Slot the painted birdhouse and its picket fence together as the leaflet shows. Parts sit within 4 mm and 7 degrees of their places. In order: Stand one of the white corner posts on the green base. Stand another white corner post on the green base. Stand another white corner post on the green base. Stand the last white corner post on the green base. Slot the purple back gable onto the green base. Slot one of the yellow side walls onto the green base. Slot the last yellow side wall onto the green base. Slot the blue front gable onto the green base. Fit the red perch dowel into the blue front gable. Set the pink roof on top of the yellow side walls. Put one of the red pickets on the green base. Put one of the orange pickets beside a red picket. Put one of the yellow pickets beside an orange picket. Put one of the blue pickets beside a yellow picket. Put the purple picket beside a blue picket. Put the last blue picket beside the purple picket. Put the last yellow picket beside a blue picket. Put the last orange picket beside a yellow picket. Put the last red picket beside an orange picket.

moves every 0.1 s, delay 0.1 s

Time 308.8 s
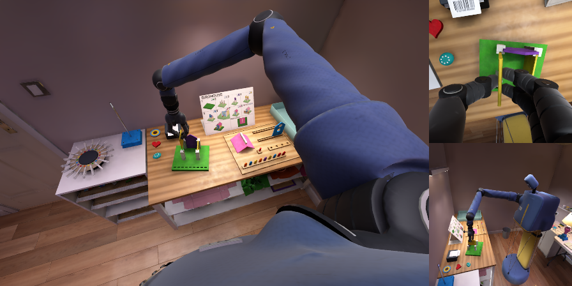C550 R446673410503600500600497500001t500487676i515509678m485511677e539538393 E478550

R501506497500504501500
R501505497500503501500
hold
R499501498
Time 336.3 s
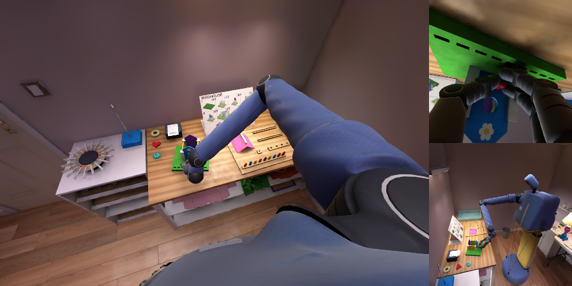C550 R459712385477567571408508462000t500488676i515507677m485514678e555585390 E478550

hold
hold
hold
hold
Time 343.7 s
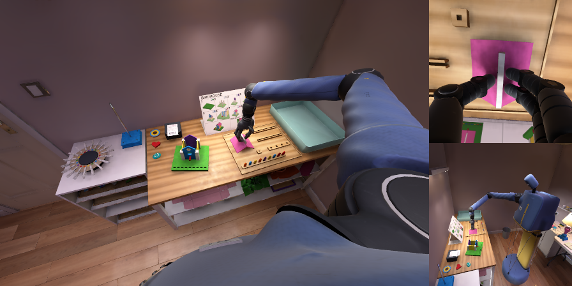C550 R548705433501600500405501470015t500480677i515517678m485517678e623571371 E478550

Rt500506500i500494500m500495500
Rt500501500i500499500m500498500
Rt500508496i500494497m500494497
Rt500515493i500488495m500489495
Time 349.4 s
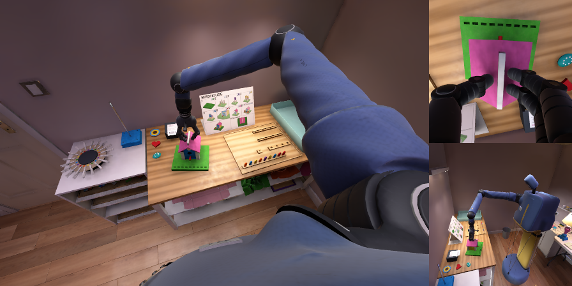C550 R458678410497600500400497503023t500476677i515522678m485522678e558547394 E478550

hold
hold
R499487498
R502475498t500505500i500495500m500496500e503486499
R517470498501498500500i500494500m500495500e520481498
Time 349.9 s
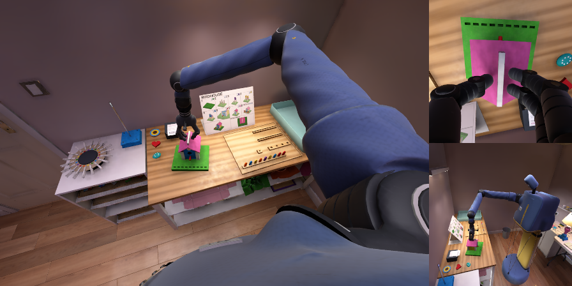C550 R458675410497600500400497503024t500476677i515523678m485522678e558546394 E478550

R535474497501496501500t500505500m500495500e540484495
R552484498502492503500t500505498i500496498m500496499e558490491
R561495497503488504500t500501500i500499500m500499500e570498486
R563496498503486505500e574499481
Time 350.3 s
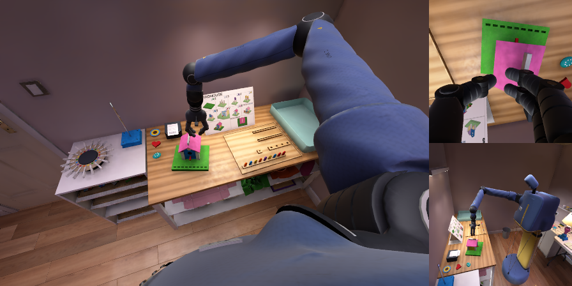C550 R475667409494600503400494494012t500482676i515516678m485517678e575539392 E478550

R562499497503486505500e574503476
R560498497503485505500e572504472
R560499497503485505500e573506467
R560501498502485506500e570506463
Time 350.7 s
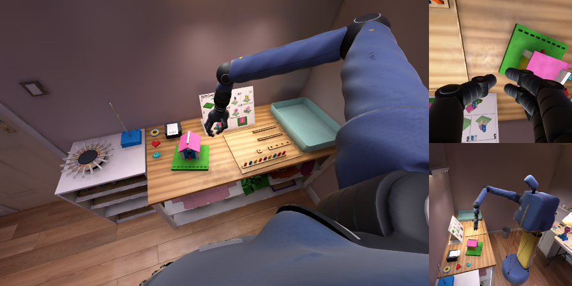C550 R501665409485599505405487471013t500481677i515517678m485517678e607538381 E478550

R561504497502485506500
R561505498502485507500
R563508498501484507500
R563511499501484507500e551512454
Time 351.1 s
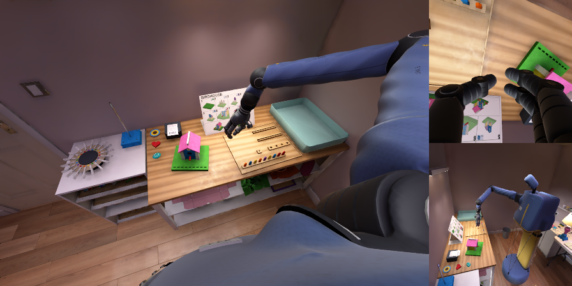C550 R528669409475597504416480450013t500482677i515517678m485517678e636543363 E478550

R562513498501484507500e542509457
R561515499501484507500
R561517499500483507500
R560520499499484506500
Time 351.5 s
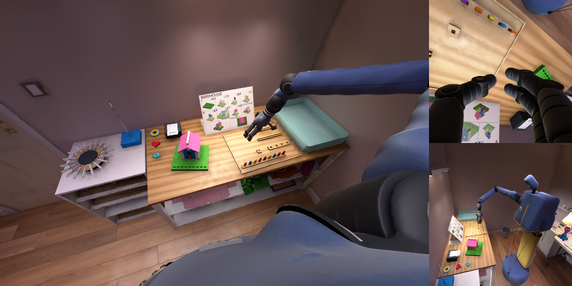C550 R555675408464593497433472431013t500482677i515517678m485517678e656547344 E478550

R560522499499484506500
R559523499499484506500
R558523500499484507500e499503499
R558524499499485506500e495502508
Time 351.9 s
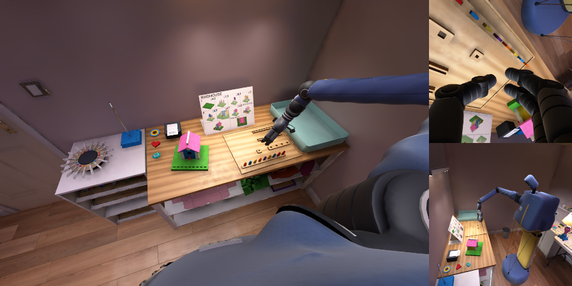C550 R581685408457589485455465418013t500482677i515517678m485517678e662551335 E478550

R558524500498486505500e488504516
R555523499498488504500e486507519
R549521499499491502500e486508519
R538520498500495500500e489510515
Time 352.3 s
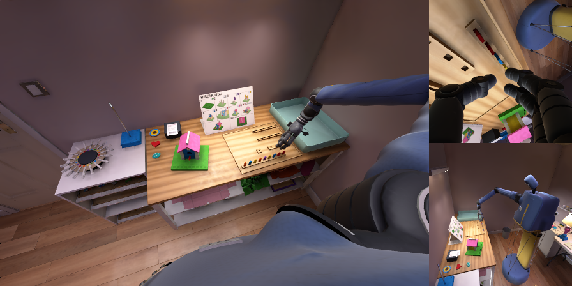C550 R605695408453584474475459412013t500482677i515517678m485517678e660552339 E478550

R521518498500498500500e490513512
R508512498e492511509
R501503499e495507506
Re496503505
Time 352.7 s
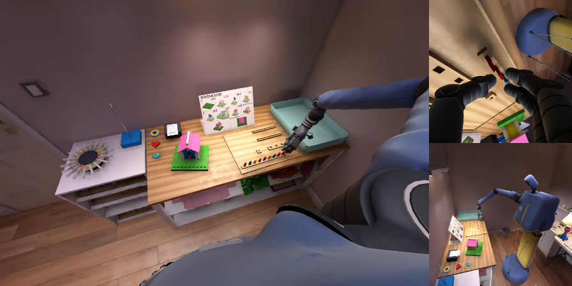C550 R614703407453584472478458412013t500482677i515517678m485517678e657556342 E478550

hold
hold
R500505501500500499500
R501512502e491515509
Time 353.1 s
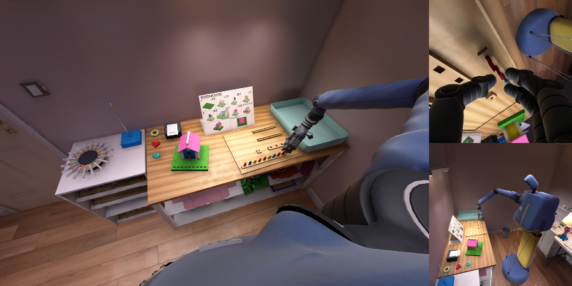C550 R614703408453584472477459412013t500482677i515517678m485517678e657557342 E478550

R500515501501500499500e493518507
R501514500e494516505
R500507499e495511506
hold
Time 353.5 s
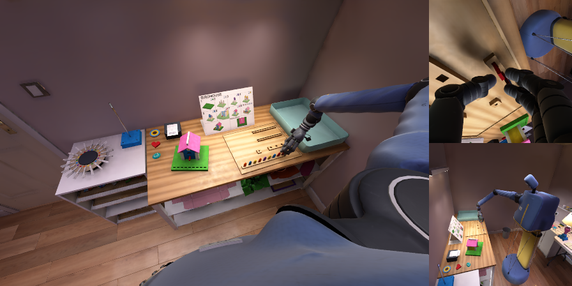C550 R614710408454585473477459412013t500482677i515517678m485517678e655562343 E478550

hold
Rt500504500i500495500m500496500
Rt500505500i500494500m500495500
Rt500505500i500494500m500495500
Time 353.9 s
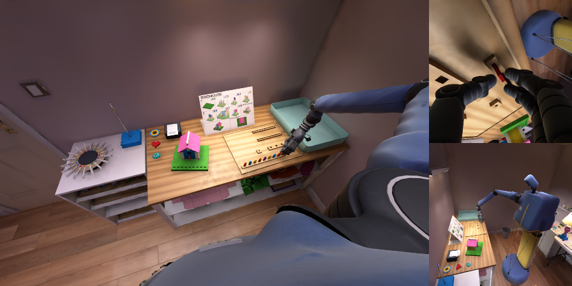C550 R614710408454585473477459412010t500483677i515515679m485516678e655562343 E478550

Rt500505500i500494500m500495500
Rt500505500i500494500m500495500
Rt500505500m500495500
Rt500502499i500497498m500499499
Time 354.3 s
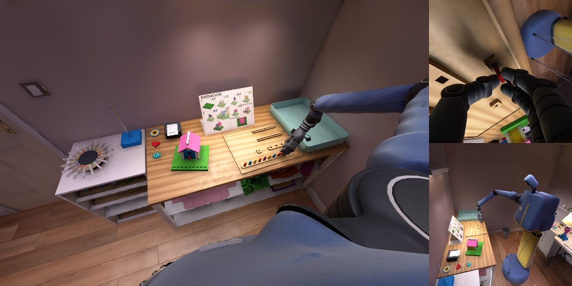C550 R614710408454585473477459412000t500489677i515509679m485510678e655562343 E478550

R499498499t500504497i500495497m500498498
Rt500506496i500493496m500497498
Rt500507497
Ri500493497
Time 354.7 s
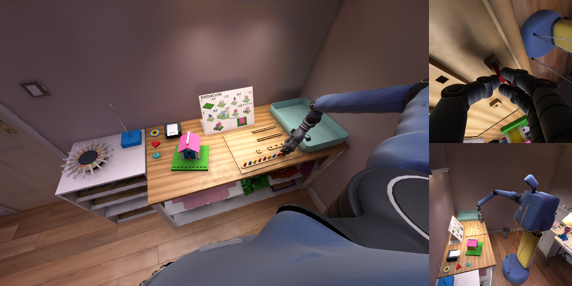C550 R614710409454585473477459412000t500490676i515509678m485507676e655562343 E478550

hold
Ri500492497m500499500
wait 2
R500485499
R498471498
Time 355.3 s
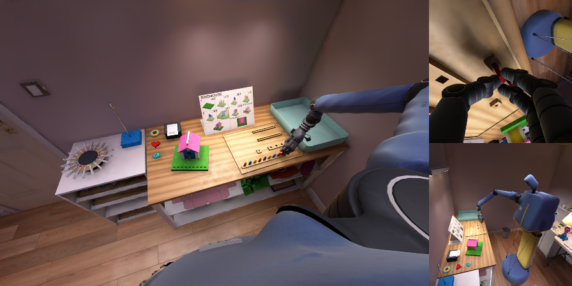C550 R614710409454585473477459412000t500490676i515509678m485506676e655562343 E478550

R490459496500498500500
R479453495500494499500
R461458494500486498500
R446470492500477497500e476490533
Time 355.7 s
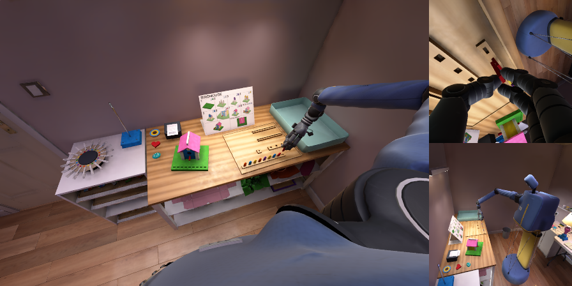C550 R610695408456585472480460410000t500490676i515509678m485506676e660557338 E478550

R436482491500472496500e464491545
R433490490500471496500e457493548
R433494488501471497500e454494547
R432495488502471497500e450494546
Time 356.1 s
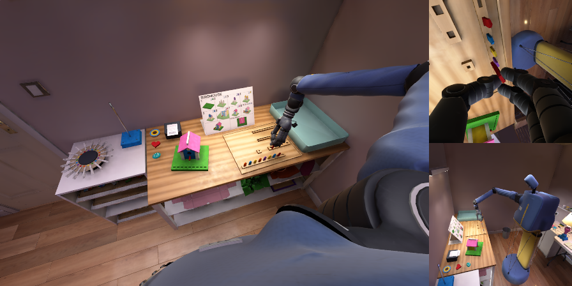C550 R586686404473588460512462408000t500491676i515509678m485506676e649552352 E478550

R432495487502471497500e446496546
R433495487502471498500e443497542
R433493488503472498500e441493540
R433495487503472498500e436494538
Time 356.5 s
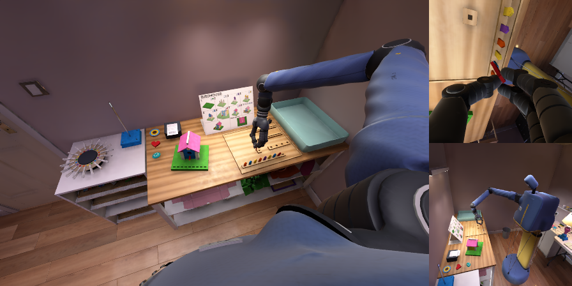C550 R558684399496590456549463421000t500491676i515509678m485506676e627549370 E478550

R433496487503472499500e432494534
R433495487503472500500
R433495487504472500500
R433494487504472500500
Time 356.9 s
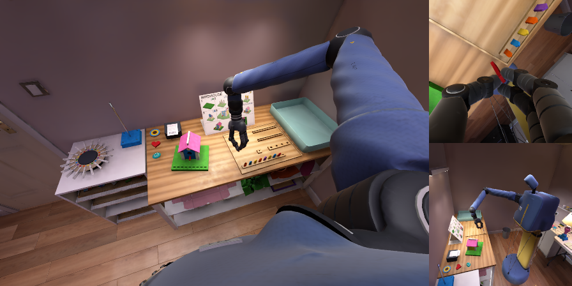C550 R530683394515591463577465446000t500491676i515509678m485506676e599546385 E478550

R435495486503472500500e425493518
R435495486503472501500e425493513
R435495487504473501500e427495508
R435495487504473502500e429494504
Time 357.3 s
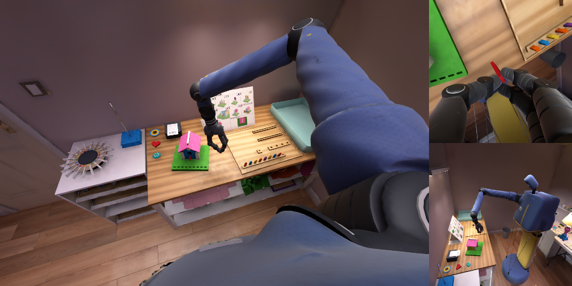C550 R502682390528593477593467481000t500491676i515509678m485506676e567542393 E478550

R435496486503472502500
R435495487503472503500
R436497486503472503500
R437497487503472503500e438491490
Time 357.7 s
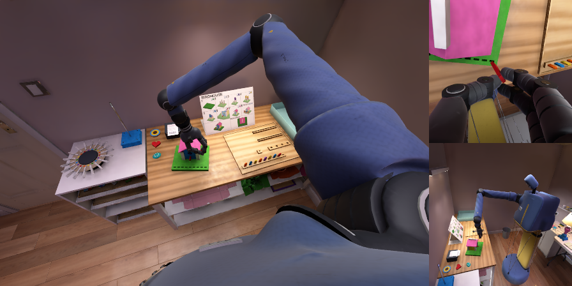C550 R473681385532595494593470520000t500491676i515509678m485506676e537540393 E478550

R441503488503471503500e440487487
R447511489502471504500e449495487
R456527491501474504500
R465540493501477504500
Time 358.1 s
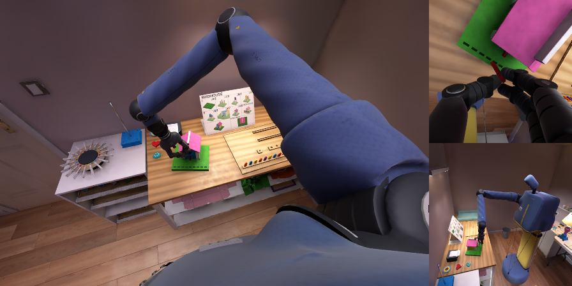C550 R448682381527596510578472557000t500491676i515509678m485506676e511536388 E478550

R479545495501485503500
R491539498501493502500
R498529499
R501518499
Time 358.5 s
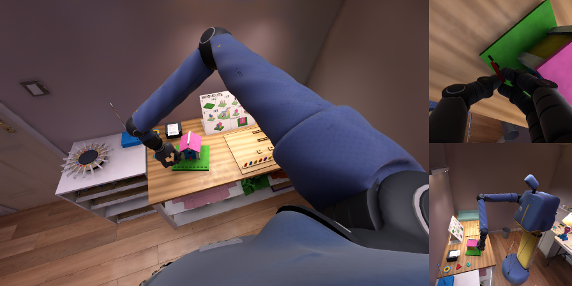C550 R437700379521596516563474573000t500491676i515509678m485506676e500548385 E478550

R500508499e506516502
hold
R500500499
hold
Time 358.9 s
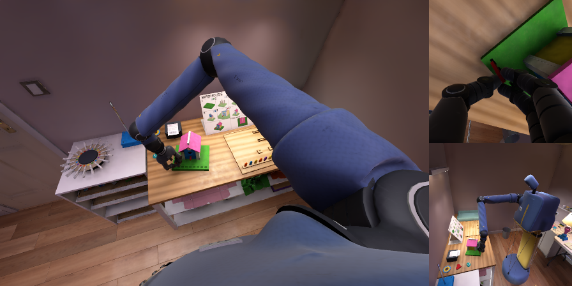C550 R437705379520597517563474573000t500491676i515509678m485506676e501553386 E478550

hold
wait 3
R500499500
hold
hold
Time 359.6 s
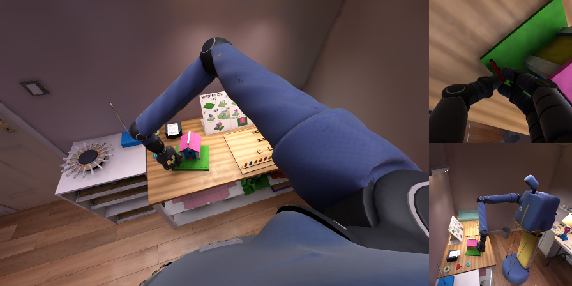C550 R437705379520597517563474573000t500491676i515509678m485506676e501553386 E478550

R500498498
R499498498501500500500
R497498498502501499500
R497500497502502498500i500491496m500498499
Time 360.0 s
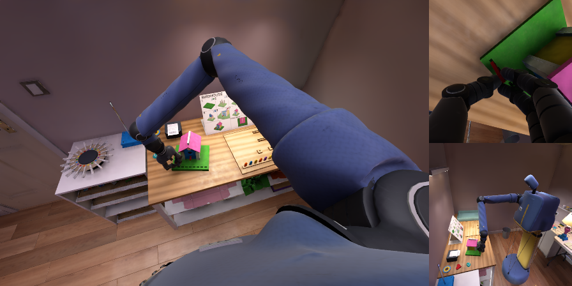C550 R437705379520596517563474573000t500491676i515509678m485506676e501553386 E478550

R498501498
R499502499
R500502499
R500501499500500499500
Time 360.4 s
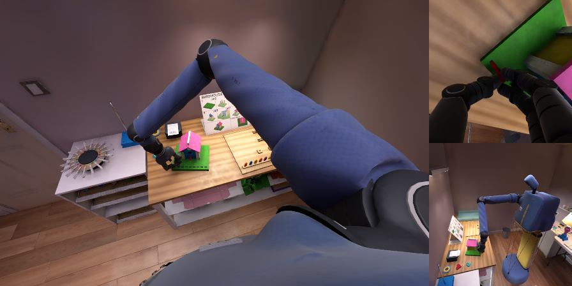C550 R437706379522596518564472572000t500490676i515509678m485505676e498554385 E478550

R499500499501500497500
R497500499501501493500
R495500499500501489500
R492500499500501486500
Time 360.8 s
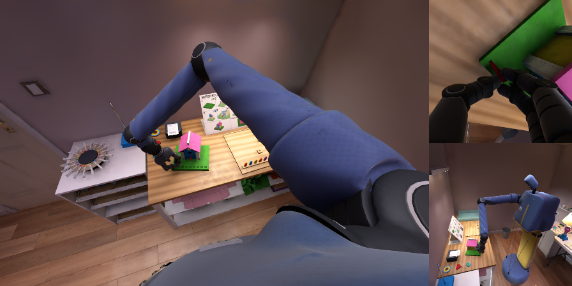C550 R436707379529594518562467571000t500490676i515509678m485505676e493555383 E478550

R491500499500501485500e449513472
R492500498500501485500e446508467
R493500499501501487500e450509467
R494500499501500491500
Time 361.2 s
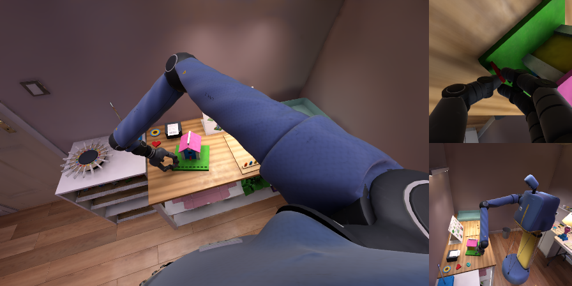C550 R434708379548586517555455571000t500490676i515509678m485505676e474559372 E478550

R497499499501500495500
hold
hold
hold
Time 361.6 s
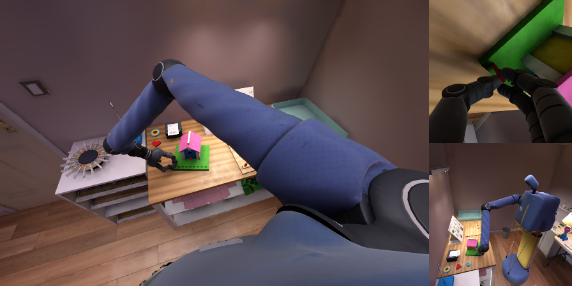C550 R433707379554582517552451570000t500490676i515509678m485505676e465561366 E478550

hold
hold
hold
hold
hold
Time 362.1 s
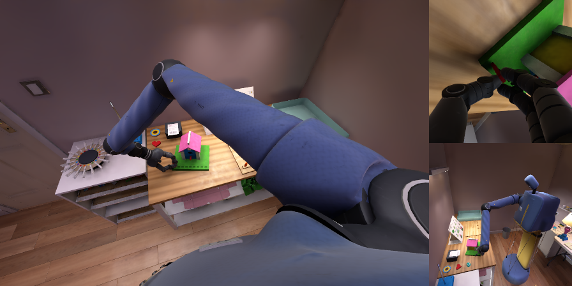C550 R433707379554582517552451570000t500490676i515509678m485505676e465561366 E478550

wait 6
R500503499500499500500
R500506499500498500500t500504499i500493498m500499500
R500504498t500501500i500498499m500499500
R500500499t500499500i500501500m500501500
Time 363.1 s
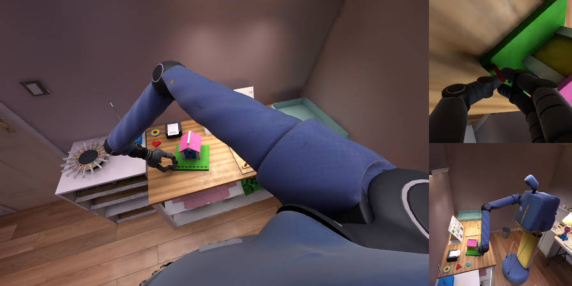C550 R433709379554582518551451571000t500490676i515509678m485505676e465562365 E478550

Rt500498500i500502500m500502500
Rt500496500i500503500m500504500
Rt500495500i500504500m500505500
Rt500493500i500506499m500508501
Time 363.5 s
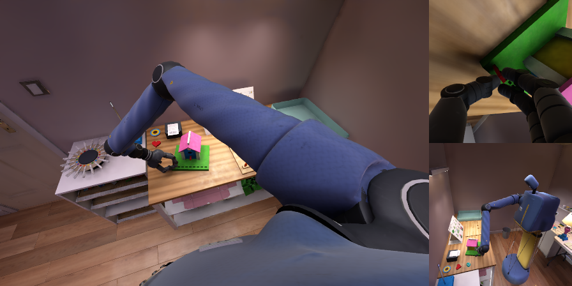C550 R433709379554582518551451571000t500488676i515511679m485507676e465562365 E478550

Rt500495500m500507501
Rm500506501
Ri500501500m500503501
Rm500502501
